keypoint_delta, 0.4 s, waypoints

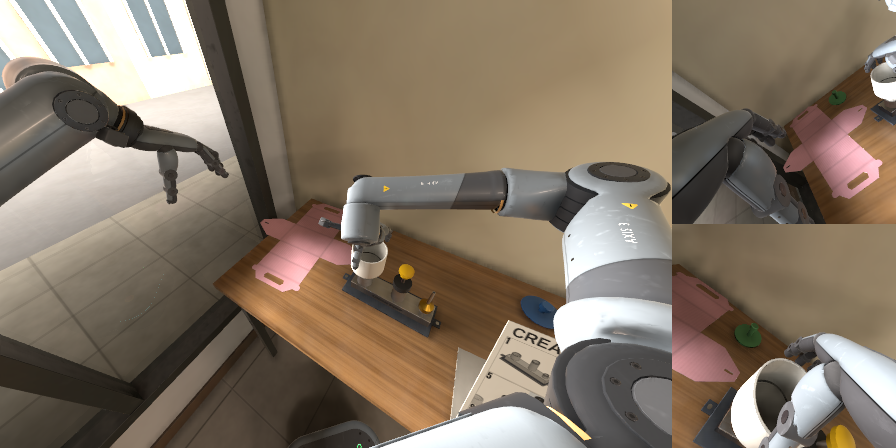R 88 494 416, 0 100 2, 53 -2 84, 96, tips 17 -19 119, 30 113 119, 6 113 121, -19 113 118. L -300 270 413, 0 100 0, -52 1 -86, 96, tips 17 13 122, 29 -106 123, 6 -107 125, -18 -107 121. Base. Camera 1504, 0 69 73, 100 0 0

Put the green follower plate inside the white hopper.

R501481502t500500500i500499501m500499500r500500500 L500500500 B500500500
